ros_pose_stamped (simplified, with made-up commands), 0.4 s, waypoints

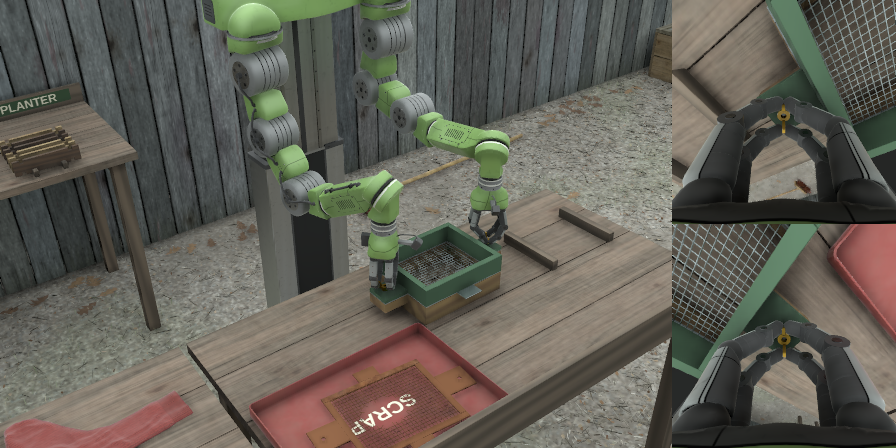R 502 -136 91, 0 0 -100, 66 -75 0, 0, tips 18 -7 146, 18 7 146, -18 7 146, -18 -7 146. L 504 198 92, 0 0 -100, -57 -82 0, 0, tips 18 6 146, 18 -8 146, -18 -7 146, -18 7 146. Base. Camera 1670 -1000 1150, -72 45 -52, 56 83 -5
right_pose: {position: {x: 0.5024, y: -0.1362, z: 0.0909}, orientation: {x: -0.936, y: -0.352, z: 0.002, w: 0.000}}
right_gripper: {position: 0.0000}
right_thumb: {thumb_x: 0.0184, thumb_y: -0.0069, thumb_z: 0.1463}
right_index: {index_x: 0.0184, index_y: 0.0073, index_z: 0.1460}
right_middle: {middle_x: -0.0184, middle_y: 0.0072, middle_z: 0.1464}
right_ring: {ring_x: -0.0184, ring_y: -0.0070, ring_z: 0.1463}
left_pose: {position: {x: 0.5038, y: 0.1983, z: 0.0917}, orientation: {x: -0.955, y: 0.298, z: -0.001, w: 0.001}}
left_gripper: {position: 0.0000}
left_thumb: {thumb_x: 0.0183, thumb_y: 0.0062, thumb_z: 0.1460}
left_index: {index_x: 0.0184, index_y: -0.0080, index_z: 0.1461}
left_middle: {middle_x: -0.0184, middle_y: -0.0070, middle_z: 0.1460}
left_ring: {ring_x: -0.0184, ring_y: 0.0073, ring_z: 0.1460}
base: {forward: 0.0000, left: 0.0000, turn_left: 0.000}

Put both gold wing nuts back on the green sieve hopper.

right_pose: {position: {x: 0.5027, y: -0.1358, z: 0.0911}, orientation: {x: -0.941, y: -0.340, z: 0.002, w: 0.001}}
right_thumb: {thumb_x: 0.0185, thumb_y: 0.0056, thumb_z: 0.1401}
right_index: {index_x: 0.0184, index_y: -0.0103, index_z: 0.1376}
right_middle: {middle_x: -0.0184, middle_y: -0.0123, middle_z: 0.1369}
right_ring: {ring_x: -0.0184, ring_y: 0.0119, ring_z: 0.1369}
left_pose: {position: {x: 0.5036, y: 0.1979, z: 0.0902}, orientation: {x: -0.952, y: 0.306, z: -0.001, w: 0.001}}
left_gripper: {position: 0.0006}
left_thumb: {thumb_x: 0.0189, thumb_y: -0.0065, thumb_z: 0.1400}
left_index: {index_x: 0.0184, index_y: 0.0117, index_z: 0.1360}
left_middle: {middle_x: -0.0184, middle_y: 0.0103, middle_z: 0.1376}
left_ring: {ring_x: -0.0184, ring_y: -0.0102, ring_z: 0.1376}
base: {forward: 0.0000, left: 0.0001, turn_left: 0.000}
